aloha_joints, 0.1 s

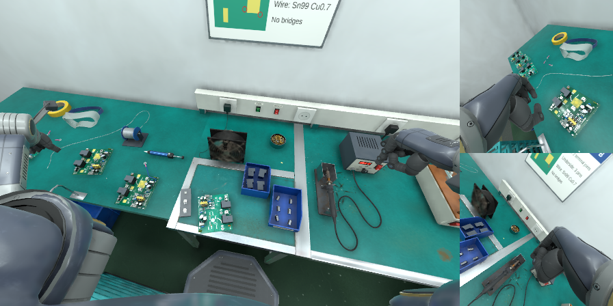R joints 78 49 -41 120 73 -97 -11, 409 -310 312, 19 8 -98, 89 41 20, 0, tips 21 44 80, 17 46 124, 6 43 74, -10 40 66, -22 39 60. L joints 93 58 -64 77 25 -73 53, 374 700 173, 13 4 -99, -20 -98 -7, 4, tips 18 -33 107, 19 -61 108, 6 -44 74, -10 -40 66, -21 -39 60. Torso joints 578. Base. Head 10 54. Camera 104 14 680, 58 10 -81, 17 -98 0
[1.623, 1.021, -1.119, 1.343, 0.431, -1.277, 0.925, 0.05, 0.018, -0.033, 0.107, 0.019, -0.061, 0.108, 0.006, -0.044, 0.074, -0.010, -0.040, 0.066, -0.021, -0.039, 0.060, 1.359, 0.855, -0.719, 2.088, 1.282, -1.697, -0.183, 0.00, 0.021, 0.044, 0.080, 0.017, 0.046, 0.124, 0.006, 0.043, 0.074, -0.010, 0.040, 0.066, -0.022, 0.039, 0.060, 0.578, 0.000, 0.000, 0.000, 0.176, 0.942]

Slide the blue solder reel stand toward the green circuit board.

[1.587, 1.054, -1.063, 1.192, 0.399, -1.267, 0.988, 0.04, 0.018, -0.033, 0.107, 0.019, -0.061, 0.108, 0.006, -0.044, 0.074, -0.011, -0.040, 0.066, -0.021, -0.039, 0.060, 1.359, 0.855, -0.719, 2.088, 1.281, -1.697, -0.183, 0.00, 0.021, 0.044, 0.081, 0.017, 0.048, 0.124, 0.006, 0.043, 0.075, -0.010, 0.040, 0.067, -0.023, 0.038, 0.060, 0.579, 0.000, 0.000, 0.000, 0.176, 0.942]
